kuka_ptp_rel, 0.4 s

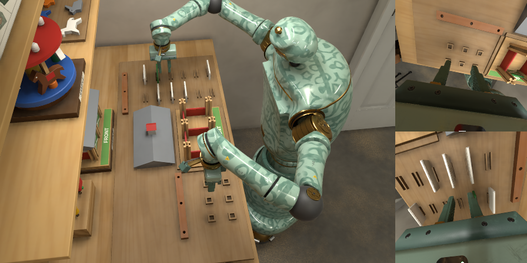R joints 120 45 -106 87 -110 107 -84, 559 -278 138, 0 1 -100, 100 0 0, 30. L joints 137 66 -107 111 151 -123 87, 441 338 205, 1 0 -100, -1 -100 0, 46. Torso joints 258. Base. Camera 540 874 1193, -7 -60 -80, -99 11 0

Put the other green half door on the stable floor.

R: PTP_REL {A1 -3.83, A2 0.80, A3 -2.28, A4 -13.39, A5 0.50, A6 -3.23, A7 -12.70}
